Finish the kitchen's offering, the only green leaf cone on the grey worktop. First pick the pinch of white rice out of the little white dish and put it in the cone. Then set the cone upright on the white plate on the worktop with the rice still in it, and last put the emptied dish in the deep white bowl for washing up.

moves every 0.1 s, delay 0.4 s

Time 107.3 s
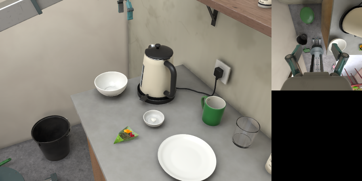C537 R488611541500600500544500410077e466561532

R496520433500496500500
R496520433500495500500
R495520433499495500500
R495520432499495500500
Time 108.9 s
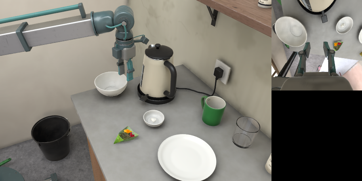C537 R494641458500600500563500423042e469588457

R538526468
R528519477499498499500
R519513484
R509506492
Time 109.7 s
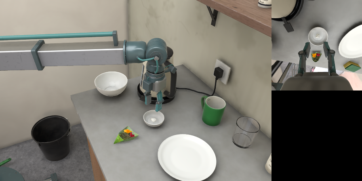C537 R517657437500600500569500427042e493602440

hold
hold
hold
hold
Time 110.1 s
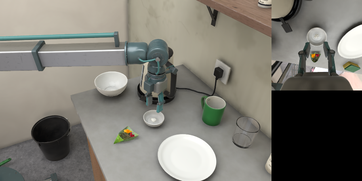C537 R518657437500600500568500427039e493602439

R500505500
R500512500
R501525500
R501534500
R501536500
R501531500
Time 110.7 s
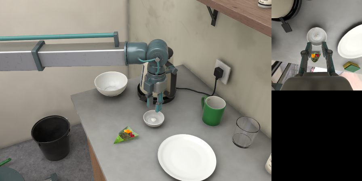C537 R518658437500600500569500427032e493603439

R500523500
R500516500
R500509500
hold
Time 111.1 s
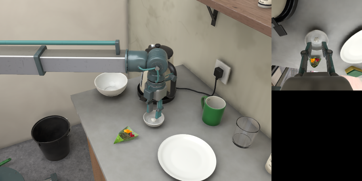C537 R518668437500600500569500427032e493613439

hold
R500500500500500500486
hold
hold
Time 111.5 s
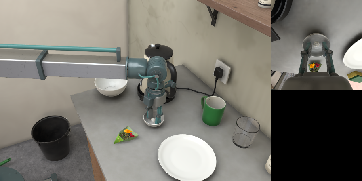C537 R518674437500600500569500427032e493617439

hold
hold
hold
hold
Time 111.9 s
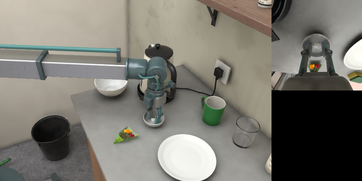C537 R518674437500600500569500427023e493617439

hold
R500495500
R500489500
R499477500
R497468498
R485466489
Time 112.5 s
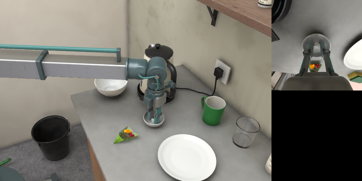C537 R518674437500600500569500427022e493617439

R472472478
R459486468
R453497463
R453504463
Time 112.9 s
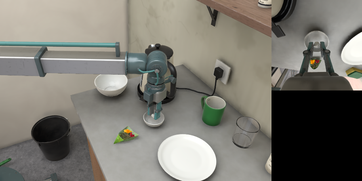C537 R517664436500600500569500427022e492609439

R458506467
R468505475
R477504483
R487502490
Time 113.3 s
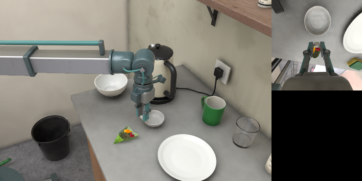C537 R502661425500600500569500427022e477606429

R494501495
R498500498
hold
hold
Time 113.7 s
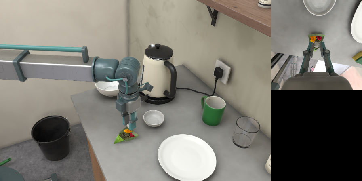C537 R493663418500600500569500427022e468607423

R498504499
R497509498
R497514498
R498517498
R499516499
